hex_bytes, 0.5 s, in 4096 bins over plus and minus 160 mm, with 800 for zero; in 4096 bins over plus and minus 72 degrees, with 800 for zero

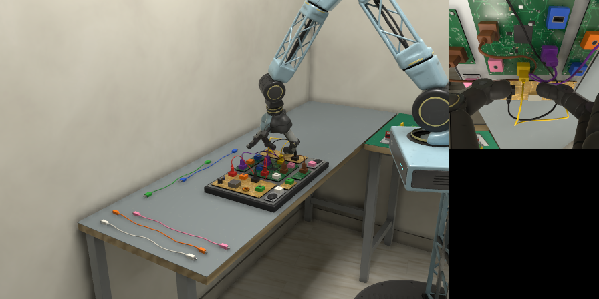R 198 647 1664, 15 96 25, -81 -3 59, 34, tips 0 -30 158, 30 121 160, 0 27 160, -30 125 157. Base. Camera 739, -1 36 93, 100 3 0

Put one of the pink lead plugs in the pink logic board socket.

81980767980F89180BC7D8008008008007FE80C800800800800800800800800800
